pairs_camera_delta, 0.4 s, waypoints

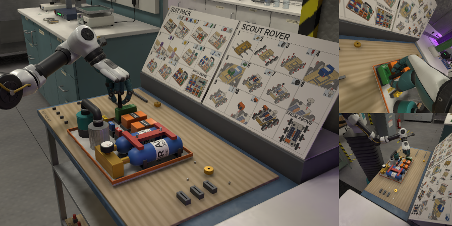R -165 -47 1195, 2 92 39, 96 9 -27, 22, tips 15 28 125, 24 65 126, 6 66 126, -9 39 62, -22 39 57. Base. Camera 535, 0 -91 -42

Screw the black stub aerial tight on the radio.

position x=+0 y=+4 z=+1 rotation rx=+0.2 ry=-42.6 rz=-18.9 grip=-1 thumb thumb_x=+0 thumb_y=+0 thumb_z=+0 index index_x=+0 index_y=-1 index_z=+0 middle middle_x=+0 middle_y=-1 middle_z=+0 ring ring_x=-1 ring_y=+1 ring_z=+3 little little_x=+1 little_y=+1 little_z=+2 | base forward=+0 left=+0 turn_left=+0.0
